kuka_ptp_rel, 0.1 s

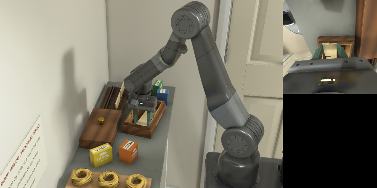R joints 22 38 98 0 44 74, 443 -227 66, 0 0 -100, 99 -12 0, 45. Torso joints 511. Base. Camera 236 1139 1051, 13 -84 -52, -99 -16 0

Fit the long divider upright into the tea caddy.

PTP_REL {A1 -0.13, A2 -0.27, A3 0.06, A4 -0.33, A5 0.27, A6 0.36}
GRIP(36.1)
